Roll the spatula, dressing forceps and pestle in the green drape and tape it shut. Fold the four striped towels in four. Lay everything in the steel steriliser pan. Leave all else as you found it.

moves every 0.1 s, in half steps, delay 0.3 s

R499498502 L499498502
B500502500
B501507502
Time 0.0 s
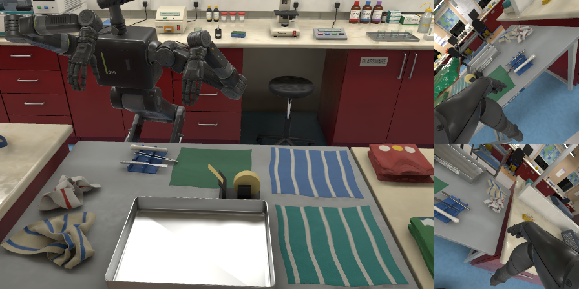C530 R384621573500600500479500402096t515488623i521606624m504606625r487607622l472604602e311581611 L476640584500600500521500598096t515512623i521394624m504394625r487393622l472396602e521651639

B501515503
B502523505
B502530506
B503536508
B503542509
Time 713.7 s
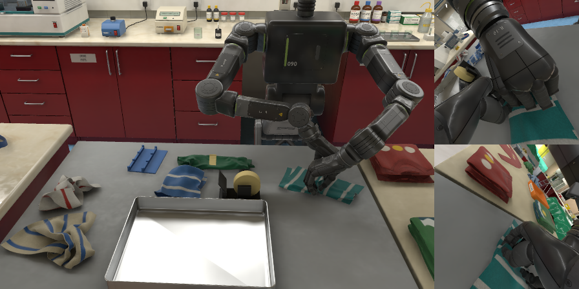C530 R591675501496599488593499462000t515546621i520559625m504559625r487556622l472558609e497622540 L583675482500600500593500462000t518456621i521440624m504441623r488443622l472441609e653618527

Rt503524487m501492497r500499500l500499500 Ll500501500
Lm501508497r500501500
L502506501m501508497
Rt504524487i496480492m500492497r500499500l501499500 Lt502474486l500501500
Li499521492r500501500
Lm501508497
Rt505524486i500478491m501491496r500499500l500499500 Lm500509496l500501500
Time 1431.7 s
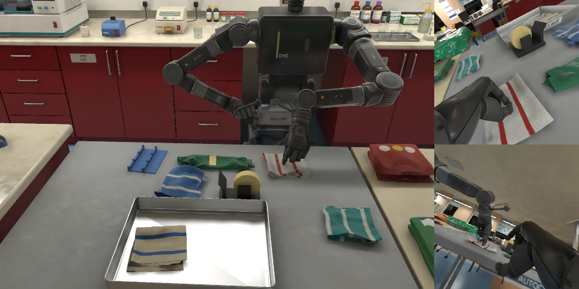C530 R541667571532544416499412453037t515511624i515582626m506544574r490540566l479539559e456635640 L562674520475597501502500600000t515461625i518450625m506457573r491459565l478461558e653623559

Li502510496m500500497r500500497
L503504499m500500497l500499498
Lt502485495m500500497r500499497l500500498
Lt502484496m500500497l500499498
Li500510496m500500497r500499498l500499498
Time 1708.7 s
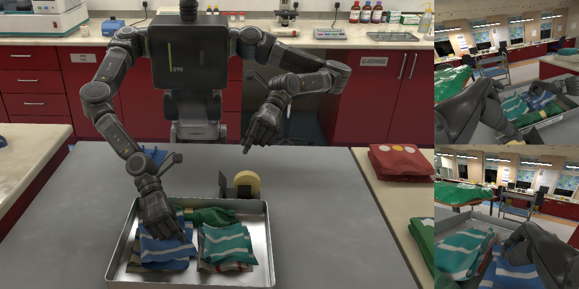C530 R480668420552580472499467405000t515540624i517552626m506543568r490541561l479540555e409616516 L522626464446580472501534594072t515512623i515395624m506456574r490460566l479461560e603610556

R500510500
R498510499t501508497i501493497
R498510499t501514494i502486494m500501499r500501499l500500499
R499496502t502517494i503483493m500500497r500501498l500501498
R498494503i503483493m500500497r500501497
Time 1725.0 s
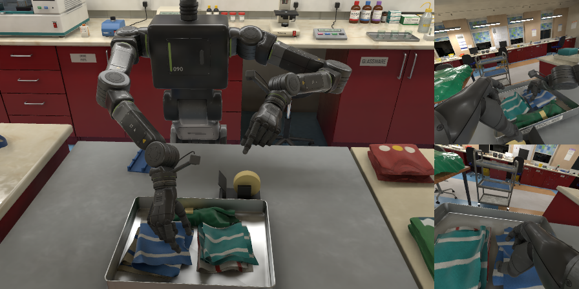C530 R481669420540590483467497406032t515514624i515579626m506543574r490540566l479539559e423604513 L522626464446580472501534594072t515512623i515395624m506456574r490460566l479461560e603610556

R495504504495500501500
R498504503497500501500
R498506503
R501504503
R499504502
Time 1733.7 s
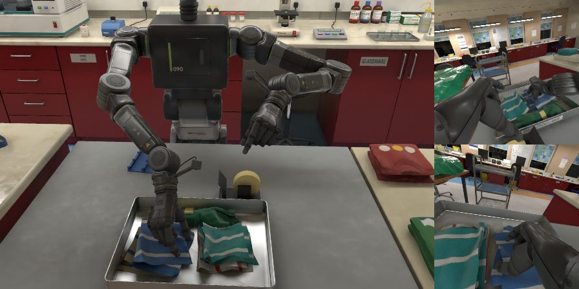C530 R480673420538590477466491406032t515514624i515579626m506543574r490540566l479539559e423607513 L522626464446580472501534594072t515512623i515395624m506456574r490460566l479461560e603610556

R497500498t498496499i499503499
R497500498501500498500t498495499i499504499
Rt499495500i500504500
R498498499t499495500i500504500
R498498499i500503500
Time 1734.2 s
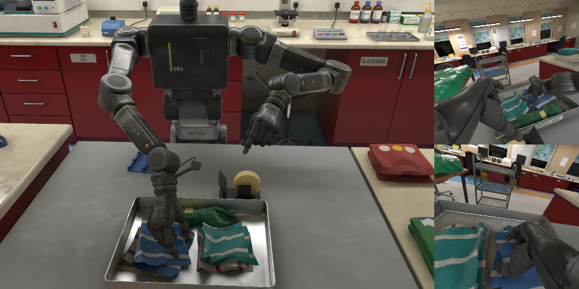C530 R480673419538590478466492406036t515511624i515582625m506543574r490540566l479539559e424607513 L522626464446580472501534594072t515512623i515395624m506456574r490460566l479461560e603610556

R498498499t499495500i500504500
R498498499500500500500
R498498499t499495500i500503500
R498498499503500499500i501500500
R497498498t499496500i500501500
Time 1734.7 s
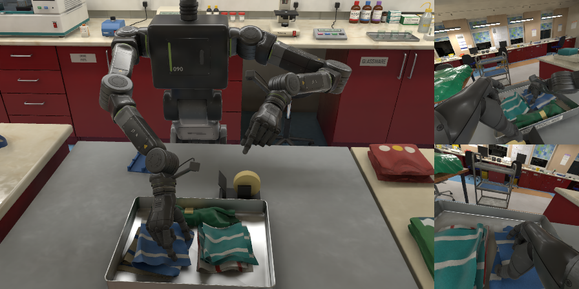C530 R480673419539590479466492406044t515506624i515587625m506543574r490540566l479539559e425607513 L522626464446580472501534594072t515512623i515395624m506456574r490460566l479461560e603610556

R497498498
R497498498t500498500
Rt500499500
Rt500501500
Rt500502500
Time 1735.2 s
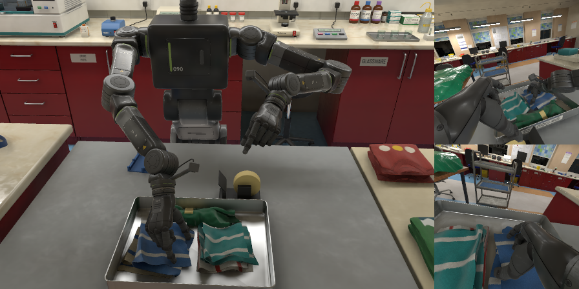C530 R480673418539590480466494406050t514501624i515589625m506543574r490540566l479539559e426608514 L522626464446580472501534594072t515512623i515395624m506456574r490460566l479461560e603610556

Rt500504500i500495500
Rt501508501i501490501m500500498r500500498l500500498
Rt501508500i501491500m500500497r500500497
Rt500506500m500500497r500500497l500500497
Rt500504500i500497500m500500497r500500497
Rt499503500i499498500m500500497r500501498l500501498
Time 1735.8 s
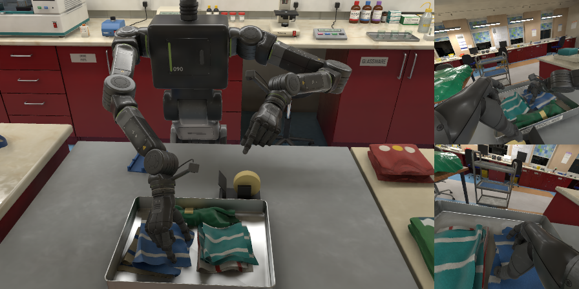C530 R480673417539590480466494406045t515505624i515585625m506543574r490540566l479539559e427608514 L522626464446580472501534594072t515512623i515395624m506456574r490460566l479461560e603610556

R498498503m500500499
Rr500501500l501500500
Ri500498500m500500502r500500501l501499501
Rr500500502l500499502
Rt500501500m500500502
hold
Rm500500501r500500501
Rt500501500i500499500m500500501l501500501
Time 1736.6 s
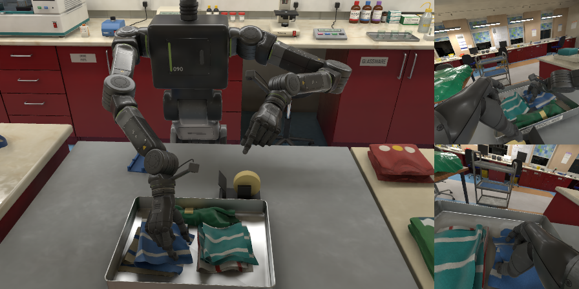C530 R479673418539590480466494406034t515512624i515578625m506543572r490541563l478539557e427608514 L522626464446580472501534594072t515512623i515395624m506456574r490460566l479461560e603610556

hold
hold
Rr500500501
hold
Rm500500501
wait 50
Re500516504
Re499524506
Re500526507
Rt500501500i500499500e501522505
R497498501501500498500
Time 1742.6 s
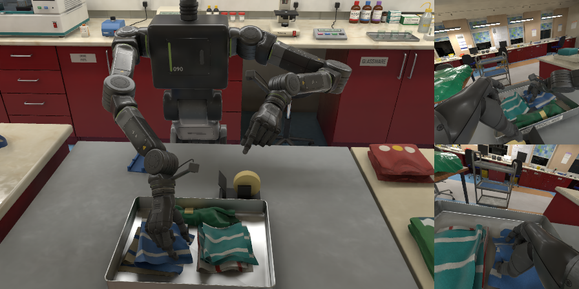C530 R480673418539590480466494406033t515512624i515578625m506543573r490541565l479539558e427609514 L522626464446580472501534594072t515512623i515395624m506456574r490460566l479461560e603609556

R499498502504500498500i500500499l500500501
R499496502504500498500i500501500m500500501r500499501
R499496502505500499500t500501500i500502500
R497496501505500499500r500500501
R497496501506500497500i500501500
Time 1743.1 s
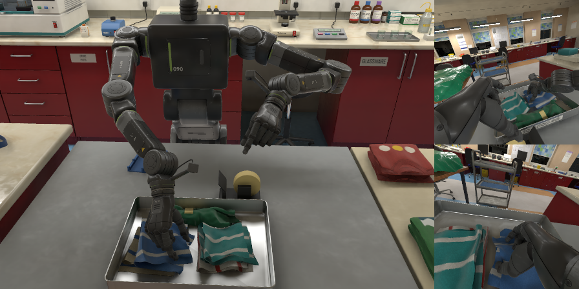C530 R480673418540590481466496406033t515513624i515577625m506543573r490541565l479539559e427613515 L522626464446580472501534594072t515512623i515395624m506456574r490460566l479461560e603610556

R499496502505500496500i500501500
R499496502506500497500
R497498501
R497498498
R497498498
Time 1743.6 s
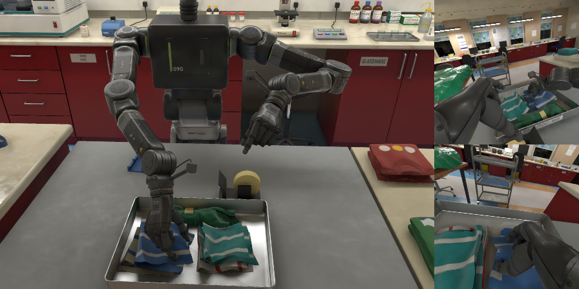C530 R480672417542590485466500406033t516513625i515579625m506543574r490540566l479539559e429612515 L522626464446580472501534594072t515512623i515395624m506456574r490460566l479461560e603609556

R497498498
R495498497i499501501
R498498496
R498498496
R498498496
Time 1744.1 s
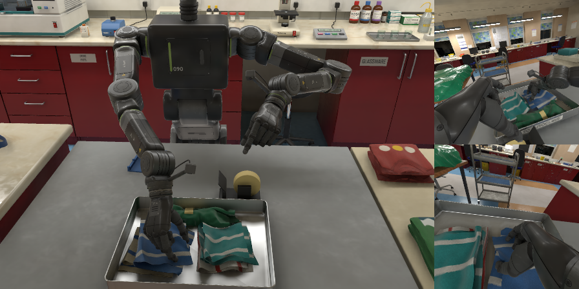C530 R479672417542590487466502406033t516513625i515579625m506543574r490540566l479539559e432612515 L522626464446580472501534594072t515512623i515395624m506456574r490460566l479461560e603609556

R496498495
Ri500501499
Re533494507
R496498502
Ri500502500
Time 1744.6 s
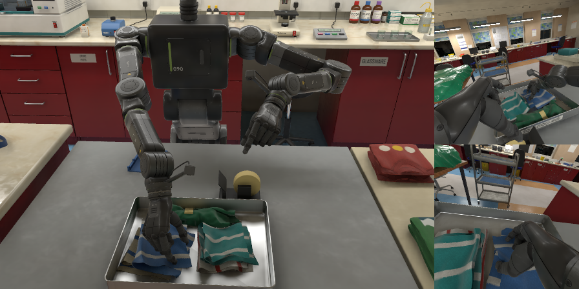C530 R479672415542590487466502406033t516514625i515579626m506543574r490540566l479539559e439611516 L522626464446580472501534594072t515512623i515395624m506456574r490460566l479461560e603610556

hold
hold
hold
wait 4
Ri500500501
hold
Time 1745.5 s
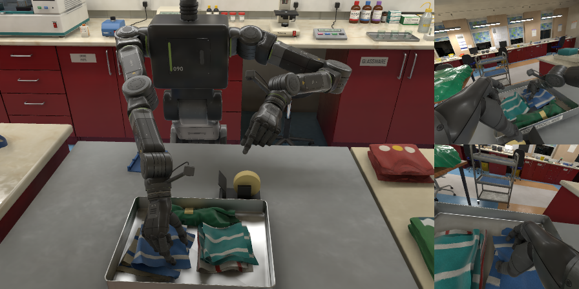C530 R479672414542590487466502406033t516514625i515580626m506543574r490540566l479539559e443610517 L522626464446580472501534594072t515512623i515395624m506456574r490460566l479461560e603609556

hold
hold
Ri500500499
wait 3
R499488502e515492502
R500482500e525484505
R499482502e521484503
R498492503e509490501
Re500494500
hold
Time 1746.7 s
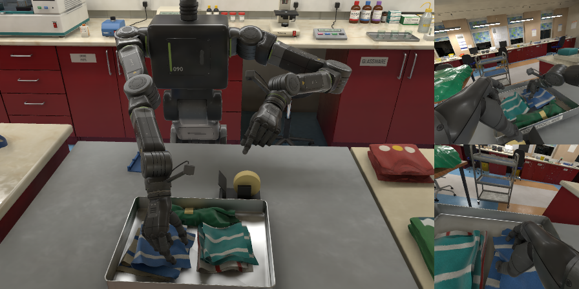C530 R479671414542590487466502406033t516514625i515580625m506543574r490540566l479539559e445609517 L522626464446580472501534594072t515512623i515395624m506456574r490460566l479461560e603610556

hold
hold
Re497496498
R499492502e485504498
R497486501498498499500e451536497
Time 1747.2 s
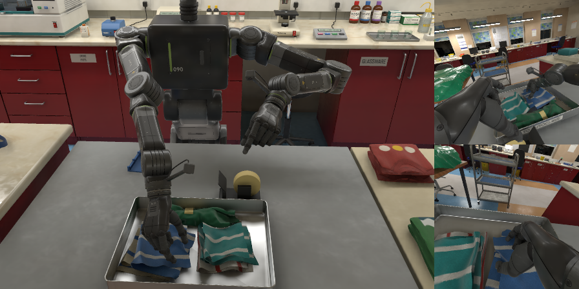C530 R479670414542590487466502406033t516514625i515580625m506543574r490540566l479539559e446608517 L522626464446580472501534594072t515512623i515395624m506456574r490460566l479461560e603610556

R493482508497498501500
R495482513497500501500
R497480512497500501500t500497500i500503500
R499468509496496500500e463508497
R497462512496494500500e452504495
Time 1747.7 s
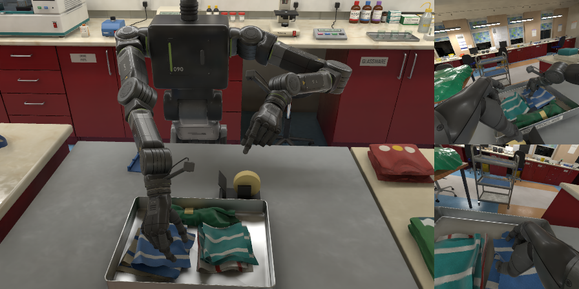C530 R479668414542590487467501406033t516514625i515580625m506543574r490540566l479539559e438613517 L522626464446580472501534594072t515512623i515395624m506456574r490460566l479461560e603610556

R491462516497494498500t500496500i500504500e447504500
R487466518495494497500t500498500i500502500
R485468519494494499500t500494500i500506500
R485470519494494499500t500498500i500502500
R485470519497494498500t500494500i500506500
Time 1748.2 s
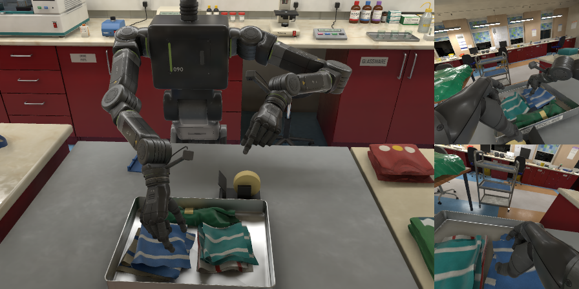C530 R478661417542589485469498405039t515510625i515584625m506543574r490540566l479539559e423618517 L522626464446580472501534594072t515512623i515395624m506456574r490460566l479461560e603609556

R483470518497492498500t500498500i500502500
R482466520497492498500t500493500i500506500
R482464520497492498500t499497500i500502500
R479464520497492498500t499493500i500507500
R479464520497490498500t500498500i500503500
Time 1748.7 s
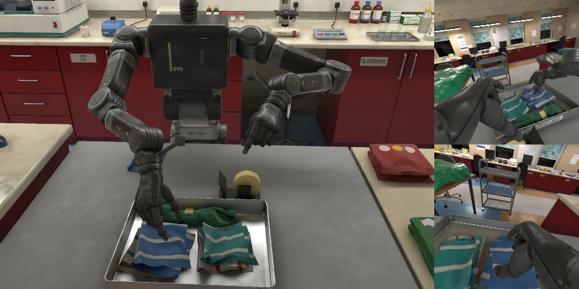C530 R475655420544588483474494404048t516504625i515590625m506543574r490540566l479539559e415621518 L522626464446580472501534594072t515512623i515395624m506456574r490460566l479461560e603609556

R476466521498490499500t500494500i500507500
R475464523499492497500t500497500i500503500
R473464523499492497500t500494499i500505499
R473464523497492498500e458490508
R474468522497492498500t500495499i500505499
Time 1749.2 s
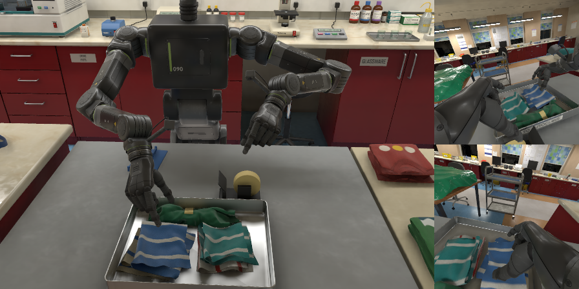C530 R470646425546587484481492402059t515497625i515598625m506543574r490540566l479539559e405621519 L522626464446580472501534594072t515512623i515395624m506456574r490460566l479461560e603609556

R478472518498492499500t500499500i500501500
R482480515t500497499i500502499
R487484511498496499500
R492490507
R495496504
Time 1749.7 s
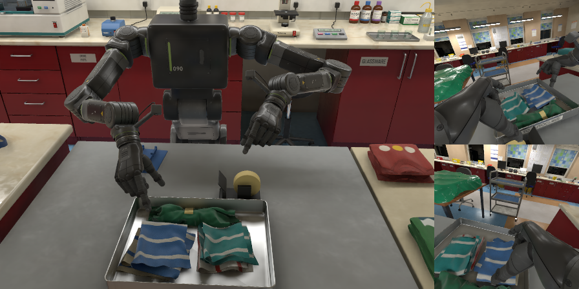C530 R464639430548586485487490401069t515490624i515604624m506543574r490540566l479539559e396620521 L522626464446580472501534594072t515512623i515395624m506456574r490460566l479461560e603609556

hold
hold
hold
hold
hold
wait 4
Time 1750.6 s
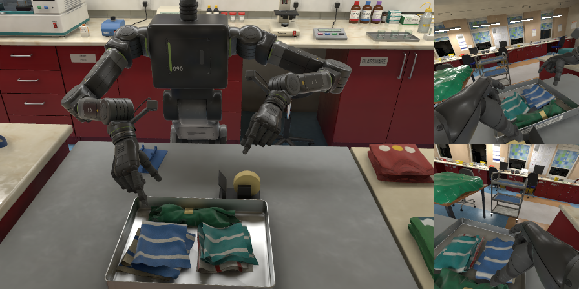C530 R463637431549586485489490401072t515487623i515605623m506543574r490540566l479539559e393619522 L522626464446580472501534594072t515512623i515395624m506456574r490460566l479461560e603609556

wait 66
R494494506
R490492513498500499500
R484488521496498500500
R479486529496498500500
R473480535494496499500
R470478540491496499500
R468478544491496499500
R470480545491496499500
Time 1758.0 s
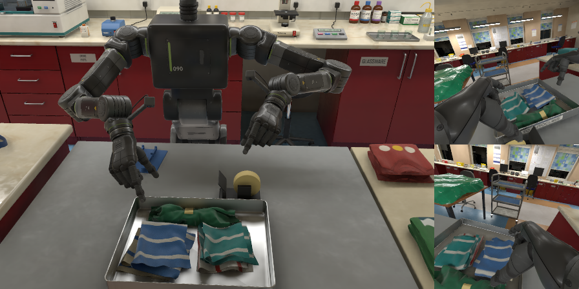C530 R460635434549586484489487401072t515487623i515605623m506543574r490540566l479539559e389620524 L522626464446580472501534594072t515512623i515395624m506456574r490460566l479461560e603609556

R470482545492496498500
R470482545491496499500
R469484547493496500500
R469484547494496499500
R470486545494496499500
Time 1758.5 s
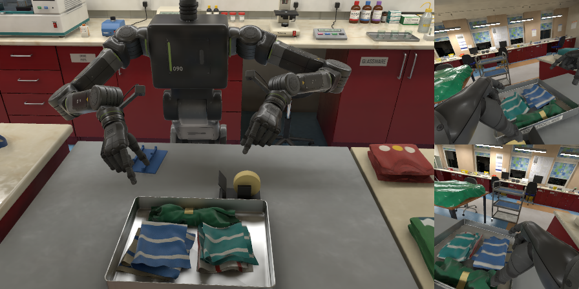C530 R453631444550584479492480402072t515487623i515605623m506543574r490540566l479539559e378622531 L522626464446580472501534594072t515512623i515395624m506456574r490460566l479461560e603609556

R470486545494496499500e455492539
R469488547494496499500
R469486547494496499500
R469488547491496499500
R470490545491496499500
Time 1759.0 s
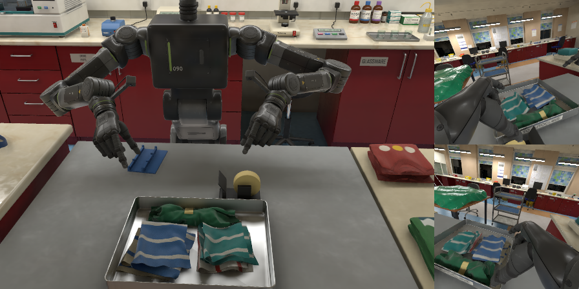C530 R446627455551582475495474404072t515487623i515605623m506543574r490540566l479539559e367622540 L522626464446580472501534594072t515512623i515395624m506456574r490460566l479461560e603609556

R473492542494496499500
R477492535
R484494528498498499500
R486496520497498501500
R493498512
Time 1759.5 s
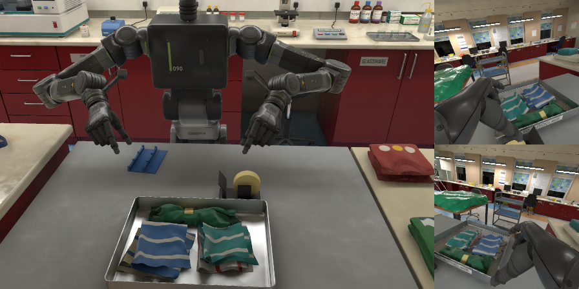C530 R438625465552580471497468405072t515487623i515605623m506543574r490540566l479539559e357621552 L522626464446580472501534594072t515512623i515395624m506456574r490460566l479461560e603609556

hold
hold
hold
hold
hold
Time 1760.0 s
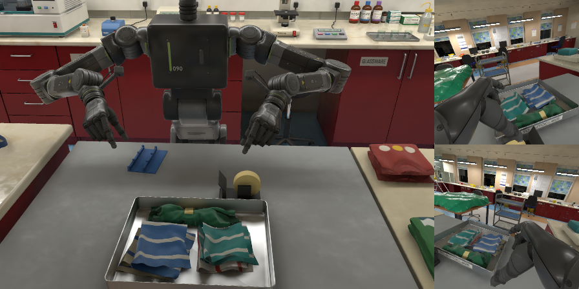C530 R436624469553580471499466406072t515487623i515605623m506543574r490540566l479539559e354619556 L521626464446580472501534594072t515512623i515395624m506456574r490460566l479461560e603609556

hold
R500498500
hold
hold
hold
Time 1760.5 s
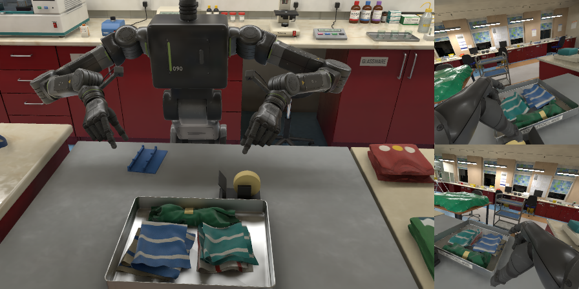C530 R436624469553580471499466406072t515487623i515605623m506543574r490540566l479539559e354619556 L521626464446580472501534594072t515512623i515395624m506456574r490460566l479461560e603609556

hold
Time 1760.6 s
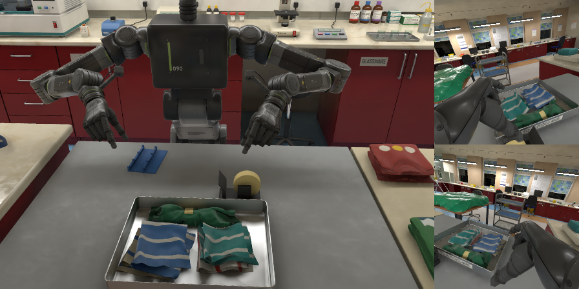C530 R436624469553580471499466406072t515487623i515605623m506543574r490540566l479539559e354619556 L521626464446580472501534594072t515512623i515395624m506456574r490460566l479461560e603609556

hold
hold
hold
hold
hold
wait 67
done
